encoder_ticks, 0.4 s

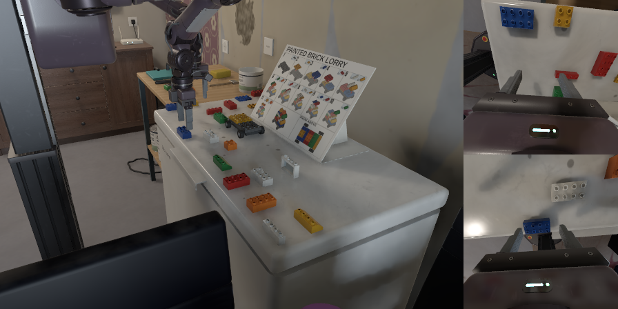R joints 94 5 -120 107 -61 -5 11, 337 12 53, 0 0 -100, -2 -100 0, 77. L joints 92 43 -113 106 -68 -5 60, 438 191 76, 0 0 -100, 100 -1 0, 77. Torso joints 813. Base. Camera 6 -997 475, 40 79 -46, 89 -45 0
3116,2107,684,3266,1359,1993,2168,77,3092,2543,759,3250,1272,1994,2735,77,813,0,0,2048

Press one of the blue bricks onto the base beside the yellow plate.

3103,2077,687,3236,1359,1995,2173,77,3096,2752,694,3330,1315,1943,2589,77,813,0,0,2048
